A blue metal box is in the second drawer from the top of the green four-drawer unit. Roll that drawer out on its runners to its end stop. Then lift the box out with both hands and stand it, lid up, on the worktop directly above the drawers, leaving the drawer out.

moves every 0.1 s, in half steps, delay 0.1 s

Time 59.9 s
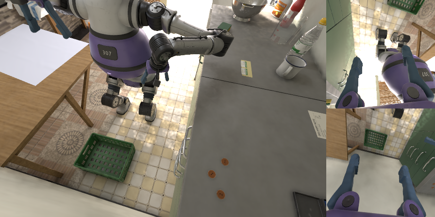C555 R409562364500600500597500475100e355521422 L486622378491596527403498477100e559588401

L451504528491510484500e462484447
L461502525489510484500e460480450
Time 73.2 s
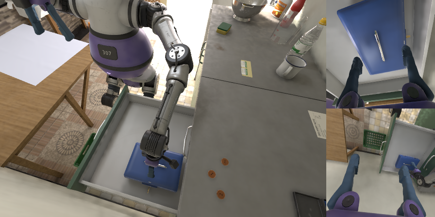C555 R411565365502600500595498469100e349539409 L492663292500600500476500403100e514586367

R532552511500534490500 L498550500
R532556511500534490500 L498538500
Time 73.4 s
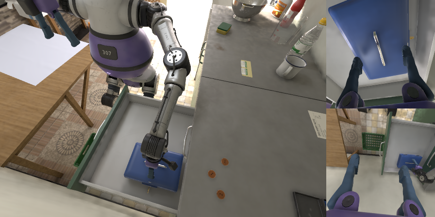C555 R415572367506600500589495454100e347542407 L492671292500600500476500403100e511591366

R530556513502536490500 L498532500
R532554513502536490500 L500530500
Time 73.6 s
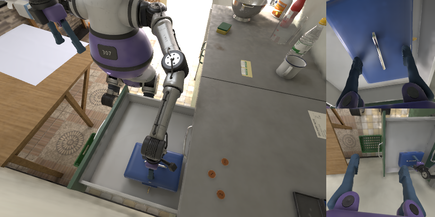C555 R419579368509600499581492442100e346544406 L492674292500600500475500403100e510593366

R532554511502536490500 L500522508500504500500
R534558507502536490500 L497522518500510500500
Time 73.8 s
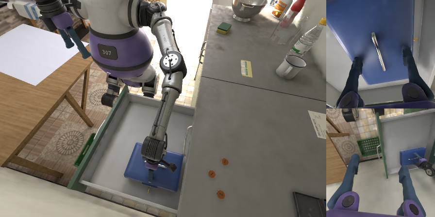C555 R422584370513599498572490432100e345546405 L492674293500600500475500403100e510594366

R534558507502536490500 L493524536500518500500
R534556511500536490500 L488524550500524500500
